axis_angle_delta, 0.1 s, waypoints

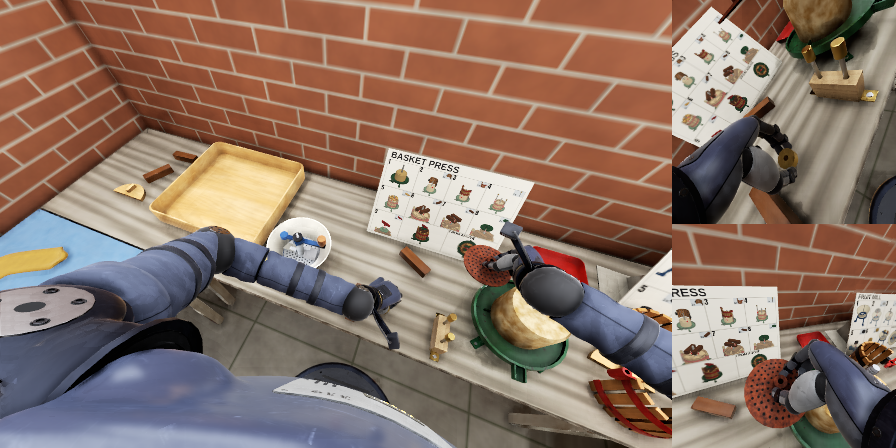R 488 -256 998, 29 30 -91, 72 -69 0, 7, tips 16 32 124, 16 62 125, 7 45 63, -10 43 56, -22 41 51. L 370 -45 813, 0 0 -100, -80 60 0, 24, tips 15 -27 124, 23 -66 125, 7 -66 125, -10 -40 60, -21 -40 54. Base. Head 17 55. Camera 120 21 1543, 55 17 -82, 29 -96 0

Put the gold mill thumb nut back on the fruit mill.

right position: -0.1 0.1 0.0; rotation: -0.30 -0.12 0.95 0.7; gripper: 0.0; thumb: 0.1 1.1 -0.3; index: 0.1 -1.0 -0.3; middle: 0.0 0.0 0.0; ring: 0.0 0.0 0.0; little: 0.0 0.0 0.1
left position: 0.1 0.0 2.5; rotation: -0.98 -0.21 -0.07 0.1; gripper: 1.0; thumb: 0.2 -2.0 -0.6; index: -0.2 1.1 -0.3; middle: 0.0 1.0 -0.4; ring: 0.0 0.0 -0.1; little: 0.0 0.0 -0.1
base: 0.0 0.0 0.0
